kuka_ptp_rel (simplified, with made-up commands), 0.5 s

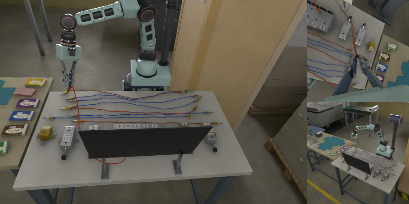R joints 9 25 -64 91 42 68 -118, 388 -418 1169, 35 -10 -93, 55 -78 29, 11. Torso joints 372. Base. Camera 1202 -153 1809, -72 14 -68, 11 99 9

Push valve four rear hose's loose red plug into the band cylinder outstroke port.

PTP_REL {A1 9.05, A2 10.56, A3 5.83, A4 -11.32, A5 13.98, A6 7.81, A7 11.17}
GRIP(0.1)
